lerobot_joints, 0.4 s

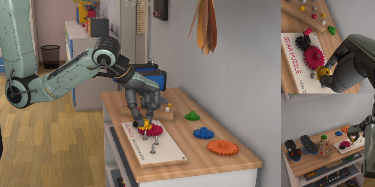R joints 56 -1 125 30 -97 -64, 395 -278 79, 6 -23 -97, 97 26 0, 6, tips 19 39 148, 21 74 150, 8 54 76, -14 52 67. Torso joints 563. Base. Camera -154 -1148 508, 50 81 -32, 85 -52 1
{"j1.pos": 55.6, "j2.pos": -1.5, "j3.pos": 125.0, "j4.pos": 30.4, "j5.pos": -96.5, "j6.pos": -64.5, "grip.pos": 5, "thumb_x.pos": 19.3, "thumb_y.pos": 38.7, "thumb_z.pos": 148.2, "index_x.pos": 21.0, "index_y.pos": 73.6, "index_z.pos": 149.6, "middle_x.pos": 8.3, "middle_y.pos": 53.7, "middle_z.pos": 75.9, "ring_x.pos": -13.8, "ring_y.pos": 52.1, "ring_z.pos": 67.4, "t1.pos": 563.2, "forward.pos": 0.0, "left.pos": 0.0, "turn_left.pos": 0.0}

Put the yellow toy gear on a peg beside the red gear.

{"j1.pos": 54.6, "j2.pos": -2.5, "j3.pos": 125.2, "j4.pos": 27.9, "j5.pos": -94.3, "j6.pos": -61.2, "grip.pos": 0, "thumb_x.pos": 20.4, "thumb_y.pos": 50.9, "thumb_z.pos": 144.4, "index_x.pos": 23.1, "index_y.pos": 60.5, "index_z.pos": 145.5, "middle_x.pos": 8.2, "middle_y.pos": 53.4, "middle_z.pos": 75.6, "ring_x.pos": -13.7, "ring_y.pos": 52.2, "ring_z.pos": 67.4, "t1.pos": 563.2, "forward.pos": -0.1, "left.pos": 0.0, "turn_left.pos": 0.0}
